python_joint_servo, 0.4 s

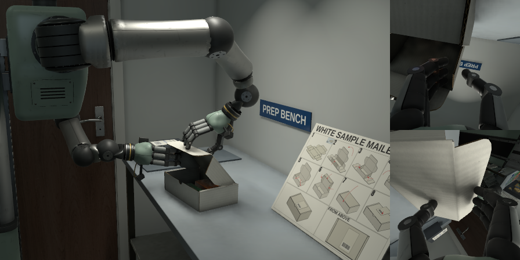R joints 95 9 -118 65 -67 57 -31, 495 -1 1054, -56 35 -75, -82 -11 56, 71, tips 0 -46 145, 23 44 146, 0 43 147, -23 44 147. L joints 13 40 -90 119 77 -18 -72, 460 113 1003, 98 -15 -14, 14 99 -8, 26, tips 0 23 145, 23 -21 147, 0 -21 147, -23 -21 146. Torso joints 868. Base. Camera -32 -1188 1391, 39 90 -21, 92 -40 0
right.servo_j([1.664, 0.152, -2.054, 1.140, -1.169, 0.994, -0.543])
right.gripper.move(0.071)
right.move_thumb(0.000, -0.046, 0.145)
right.move_index(0.023, 0.044, 0.146)
right.move_middle(0.000, 0.043, 0.147)
right.move_ring(-0.023, 0.044, 0.147)
left.servo_j([0.226, 0.695, -1.572, 2.074, 1.345, -0.320, -1.256])
left.gripper.move(0.026)
left.move_thumb(0.000, 0.023, 0.145)
left.move_index(0.023, -0.021, 0.147)
left.move_middle(0.000, -0.021, 0.147)
left.move_ring(-0.023, -0.021, 0.146)
torso.move(0.868)
base.move(0.000, 0.000, 0.000)

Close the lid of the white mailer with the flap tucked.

right.servo_j([1.663, 0.146, -2.059, 1.133, -1.171, 1.002, -0.544])
right.move_middle(0.000, 0.044, 0.147)
left.servo_j([0.100, 0.924, -1.440, 2.267, 1.103, -0.338, -1.314])
left.gripper.move(0.037)
left.move_thumb(0.000, 0.029, 0.145)
left.move_index(0.023, -0.028, 0.147)
left.move_middle(0.000, -0.028, 0.147)
left.move_ring(-0.023, -0.028, 0.146)
